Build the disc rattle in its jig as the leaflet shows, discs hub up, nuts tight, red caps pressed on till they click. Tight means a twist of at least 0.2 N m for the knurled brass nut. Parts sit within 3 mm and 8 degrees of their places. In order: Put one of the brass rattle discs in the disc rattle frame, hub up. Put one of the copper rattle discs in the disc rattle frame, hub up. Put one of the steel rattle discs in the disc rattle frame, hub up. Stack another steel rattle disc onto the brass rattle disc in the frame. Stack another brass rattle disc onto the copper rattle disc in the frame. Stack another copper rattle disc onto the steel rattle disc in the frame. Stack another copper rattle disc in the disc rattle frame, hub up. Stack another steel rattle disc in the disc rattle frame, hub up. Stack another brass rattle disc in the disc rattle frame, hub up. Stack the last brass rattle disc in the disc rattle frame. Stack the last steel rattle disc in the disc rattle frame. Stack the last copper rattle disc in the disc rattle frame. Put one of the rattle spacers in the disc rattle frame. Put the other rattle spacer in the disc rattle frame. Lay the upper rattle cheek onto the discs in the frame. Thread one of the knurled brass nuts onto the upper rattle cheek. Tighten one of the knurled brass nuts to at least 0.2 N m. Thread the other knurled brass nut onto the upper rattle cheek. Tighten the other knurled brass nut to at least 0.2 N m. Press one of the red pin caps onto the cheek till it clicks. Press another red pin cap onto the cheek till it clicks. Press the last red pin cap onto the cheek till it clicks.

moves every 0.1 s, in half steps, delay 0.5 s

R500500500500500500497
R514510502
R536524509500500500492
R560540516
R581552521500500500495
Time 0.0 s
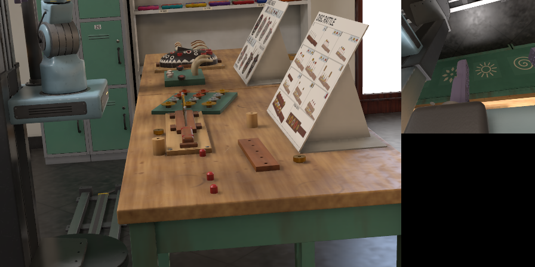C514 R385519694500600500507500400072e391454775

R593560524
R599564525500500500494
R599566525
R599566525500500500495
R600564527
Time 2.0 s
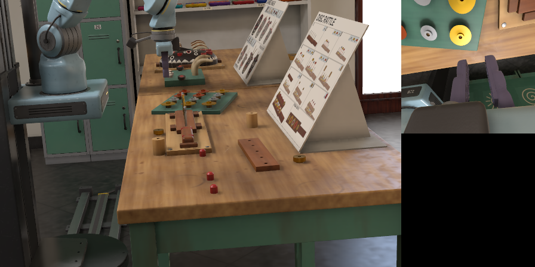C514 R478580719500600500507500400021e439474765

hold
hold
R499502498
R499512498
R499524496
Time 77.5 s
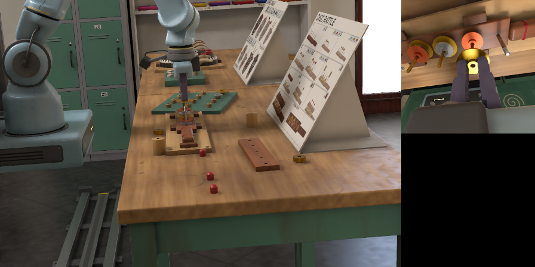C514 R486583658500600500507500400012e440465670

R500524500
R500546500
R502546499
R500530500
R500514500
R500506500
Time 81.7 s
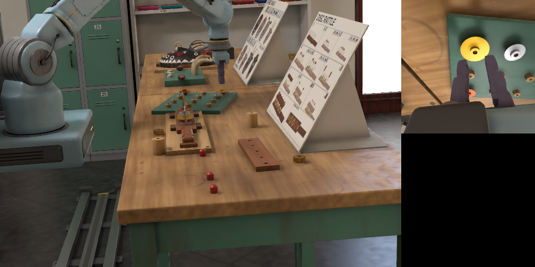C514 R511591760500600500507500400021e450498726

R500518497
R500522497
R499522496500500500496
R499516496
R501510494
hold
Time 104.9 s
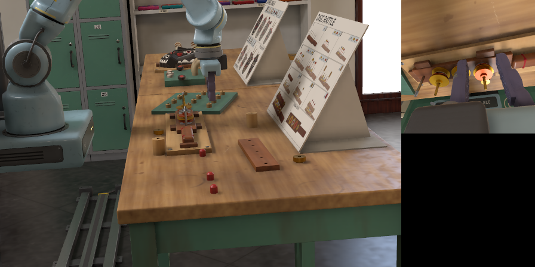C514 R509583663500600500507500400036e454475675

hold
hold
R503522498
R505544497
R504548495
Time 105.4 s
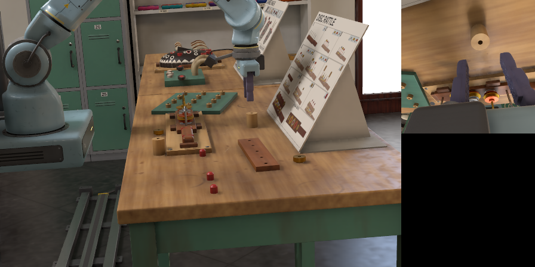C514 R526586666500600500507500400039e463484677

R501538494500500500493
R500524493
R501512494
R499504496
hold
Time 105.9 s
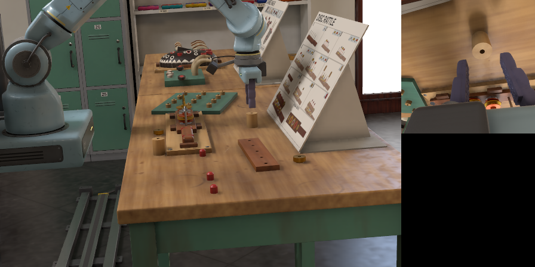C514 R527592666500600500507500400039e467488676

R500500500
R500500500500500500468
hold
R500500500
hold
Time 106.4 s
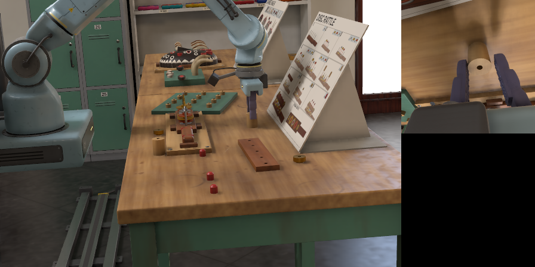C514 R527597664500600500507500400032e469490675

hold
hold
hold
hold
R497486502
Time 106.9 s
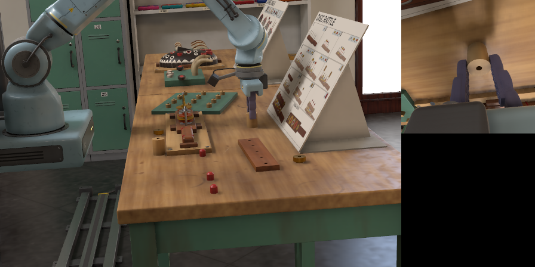C514 R527597664500600500507500400025e469490675

R489472508
R469464522
R448462537
R429458548
R419456555
R415456560500500500500
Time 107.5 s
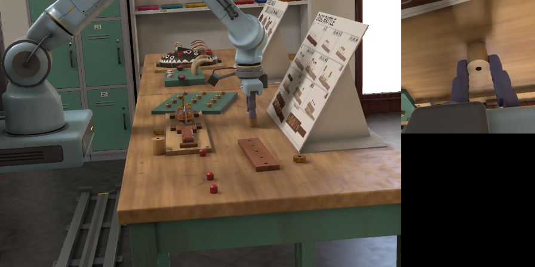C514 R527595665500600500507500400025e467487676

R415458560
R414458559
R414460559
R422470553
R435482546
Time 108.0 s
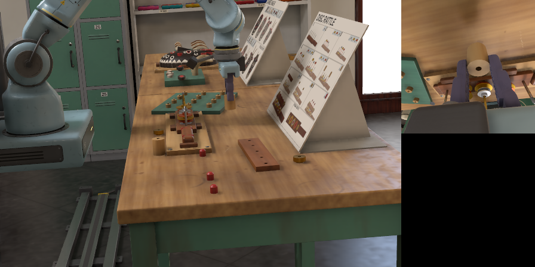C514 R512585675500600500507500400025e454476681

R458502530
R477514516
R492514506
hold
hold
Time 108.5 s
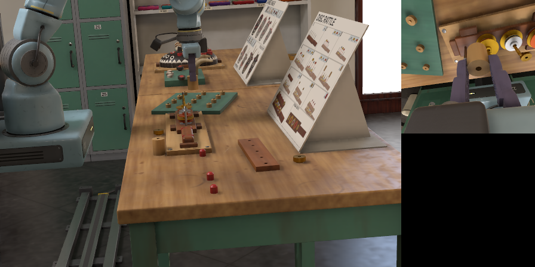C514 R487574691501600500507500400025e431463686

hold
R506508501
R508514501
R507516500
R502514499
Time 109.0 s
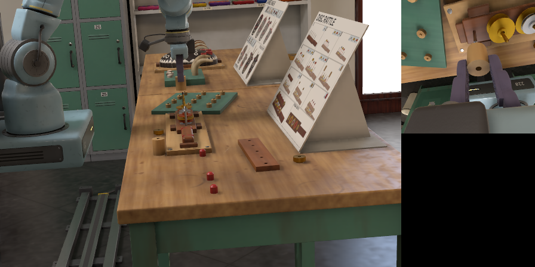C514 R483576695500600500507500400025e430463687

hold
hold
hold
R502520499
R502540499
R503550500
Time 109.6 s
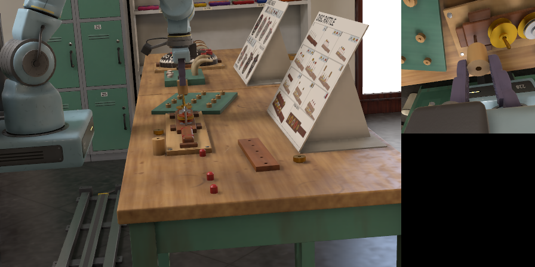C514 R484579695500600500507500400025e433464688

R500544500
R500534500
R500522500
R500510500
hold
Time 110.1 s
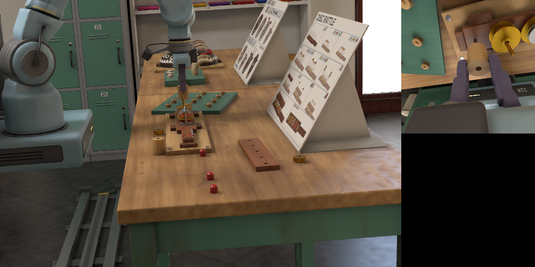C514 R484585695500600500507500400025e438467690

R500504500
hold
R500500500
hold
hold
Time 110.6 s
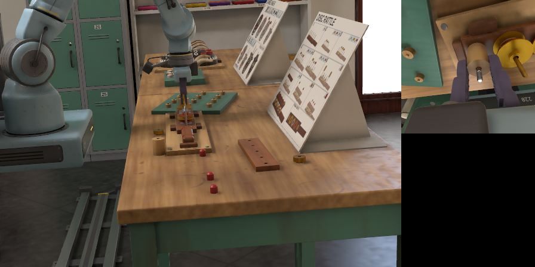C514 R484591695500600500507500400025e442470691

hold
R500500500500500500510
R500500500500500500509
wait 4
R500478503
R500458503
R497452490
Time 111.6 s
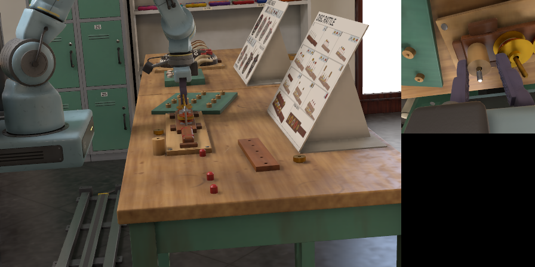C514 R484591695500600500507500400034e442470691

R496460466
R492470430
R486482402
R482494385
R482500382500500500503
R482504382
